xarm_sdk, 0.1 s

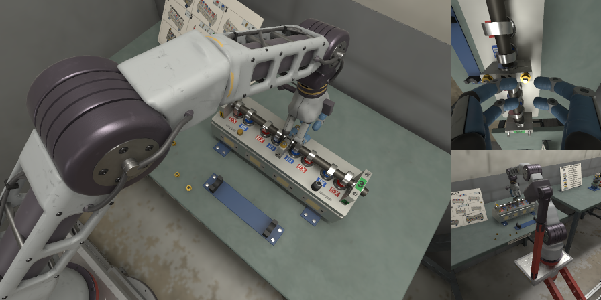R 931 -191 1063, 0 -20 -98, 100 -3 0, 23, tips 18 -20 131, 18 20 131, -18 19 131, -18 -19 131. Base. Camera 558 -249 1639, 32 28 -91, 65 -76 -1
arm.set_servo_cartesian([931.0, -190.5, 1063.3, 179.9, 11.3, 88.3])
arm.set_gripper_position(157)
arm.move_thumb(18.2, -19.6, 130.6)
arm.move_index(18.4, 19.7, 130.8)
arm.move_middle(-18.4, 19.2, 130.8)
arm.move_ring(-18.4, -19.3, 130.8)
base.move(0.0, 0.0, 0.0)

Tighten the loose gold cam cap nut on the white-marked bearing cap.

arm.set_servo_cartesian([939.9, -188.4, 1063.3, 179.9, 11.4, 117.5])
arm.set_gripper_position(156)
arm.move_thumb(18.6, -20.3, 130.6)
arm.move_index(18.4, 20.1, 130.9)
arm.move_middle(-18.4, 19.3, 130.8)
arm.move_ring(-18.4, -18.5, 130.7)
